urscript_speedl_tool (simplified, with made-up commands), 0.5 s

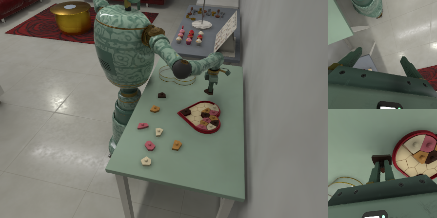R 294 893 1179, -1 100 1, -1 1 -100, 13. L -224 623 1843, 0 100 0, -70 0 71, 110. Base. Camera 1842, 0 67 74, 100 -1 0

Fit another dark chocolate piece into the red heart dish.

right: speedl(in_tool([-0.012, 0.122, 0.009, 0.01, -0.01, 1.22]), a=5)
right: rq_move(254)
left: speedl(in_tool([0.000, 0.000, 0.000, 0.00, 0.00, 0.00]), a=5)
left: rq_move(0)
set_base([0.000, 0.000, 0.000])
